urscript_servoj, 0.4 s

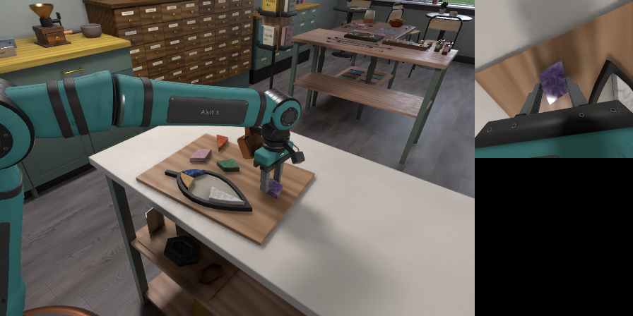R joints 22 13 90 0 76 -110, 739 -268 898, 0 0 -100, -100 3 0, 46. Camera 168 -626 1427, 63 54 -56, 66 -75 2
servoj([0.3765, 0.2335, 1.5692, 0.0016, 1.3347, -1.9131])
rq_move(147)

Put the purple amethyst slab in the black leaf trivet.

servoj([0.3662, 0.1897, 1.5585, 0.0028, 1.3907, -1.5495])
rq_move(159)
